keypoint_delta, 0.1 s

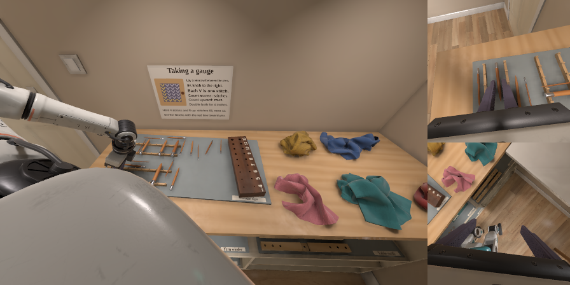R 344 214 -122, 7 99 13, 51 8 -86, 128. L -422 510 392, -50 87 4, 8 0 100, 18. Base. Head 42 41. Camera 545, 0 66 75, 100 0 0

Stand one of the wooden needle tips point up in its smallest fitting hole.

R500500500 L495509500500500500500500500 B500500500 E499500
